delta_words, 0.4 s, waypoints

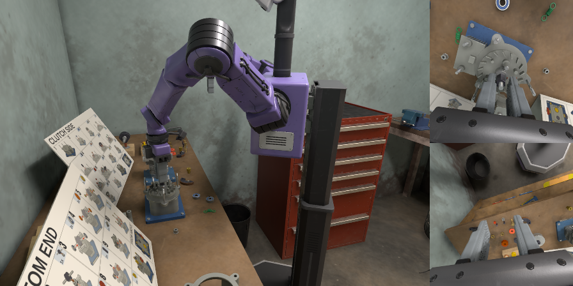R -25 216 1395, 0 100 0, 12 0 -99, 42. L -182 404 791, 0 100 0, 46 0 -89, 21. Base. Camera 534, 0 34 94, 100 1 0

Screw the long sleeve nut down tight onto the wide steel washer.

R right 0 L right 0 ccw 55 B500500500
